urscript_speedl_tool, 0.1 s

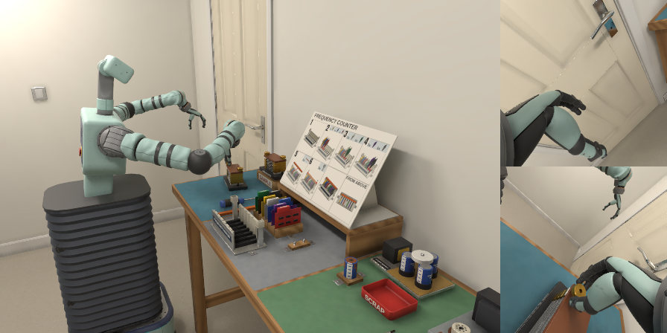R -112 562 1659, 0 100 0, -24 0 97, 21, tips 13 22 105, 19 56 106, 3 55 105. L -316 511 2157, 0 100 0, -91 0 -41, 66, tips 13 0 104, 18 -78 105, 3 -79 106. Base. Camera 658, -1 33 94, 100 2 0

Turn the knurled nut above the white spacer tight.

speedl(in_tool([0.003, -0.001, 0.005, 0.00, 0.00, -2.14]), a=5) # right
rq_move(174) # right
set_thumb([0.000, -0.015, 0.002]) # right
set_index([0.000, 0.012, -0.003]) # right
set_middle([0.000, 0.000, 0.000]) # right
speedl(in_tool([0.000, 0.000, 0.000, 0.00, 0.00, 0.00]), a=5) # left
rq_move(47) # left
set_thumb([0.000, 0.000, 0.000]) # left
set_index([0.000, 0.000, 0.000]) # left
set_middle([0.000, 0.000, 0.000]) # left
set_base([0.000, 0.000, 0.00])
